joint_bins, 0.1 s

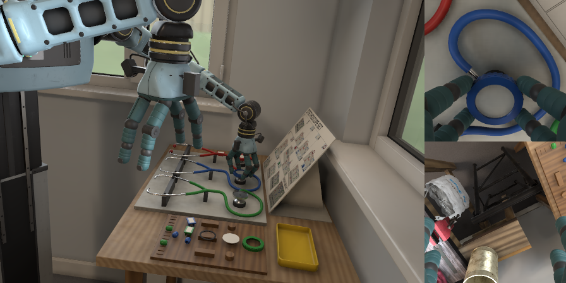R joints 81 17 -67 75 -104 107 144, 535 -68 334, 0 0 -100, 0 100 0, 112, tips 19 -66 131, 19 66 131, -19 66 131, -19 -66 131. L joints 2 70 -22 71 -104 65 -27, 366 570 41, 0 0 -100, 96 -28 0, 40, tips 19 27 130, 19 -28 131, -19 -28 131, -19 27 131. Torso joints 845. Base. Camera 868 -474 522, -49 81 -31, 83 54 9

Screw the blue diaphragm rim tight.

128 128 128 128 128 128 128 255 128 128 128 128 128 128 128 128 128 128 128 128 129 128 127 128 128 128 120 56 128 128 128 128 128 128 128 128 128 128 128 128 128 128 128 128
